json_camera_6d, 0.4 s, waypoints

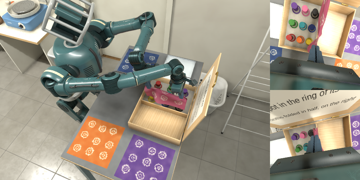R 248 31 1092, 29 66 69, -39 74 -55, 2. L 78 -22 1144, 35 66 67, -39 75 -54, 2. Base. Camera 1091, -5 -61 -79
{"right": {"position": [0.248, 0.031, 1.092], "rotation": [0.877, 0.110, -0.467, -0.385, 0.742, -0.548], "gripper": 0.002}, "left": {"position": [0.078, -0.022, 1.144], "rotation": [0.853, 0.070, -0.517, -0.388, 0.749, -0.538], "gripper": 0.002}, "base": [0.000, 0.000, 0.000]}

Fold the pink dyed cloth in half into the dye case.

{"right": {"position": [0.251, 0.033, 1.091], "rotation": [0.875, 0.104, -0.472, -0.385, 0.741, -0.550], "gripper": 0.003}, "left": {"position": [0.081, -0.021, 1.143], "rotation": [0.850, 0.064, -0.523, -0.388, 0.747, -0.539], "gripper": 0.003}, "base": [0.000, 0.000, 0.000]}
